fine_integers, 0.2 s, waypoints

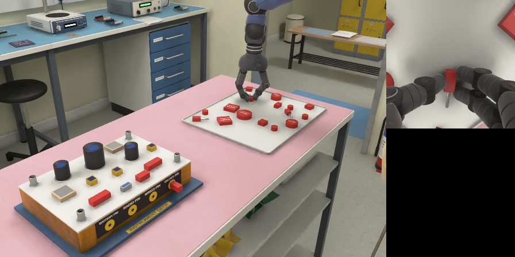R 789 -658 25, 0 0 -100, 77 63 0, 10, tips 0 -18 175, 15 16 178, -15 14 178. Base. Camera 108 608 616, 54 -70 -46, -79 -61 0
78936,-65788,2550,-13436,-28358,30,1025,0,-1754,17550,1517,1609,17753,-1517,1433,17753,0,0,0

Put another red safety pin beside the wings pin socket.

78851,-65802,2539,-13257,-28368,49,0,0,484,16521,1517,-35,17102,-1517,-396,16983,3,59,-5
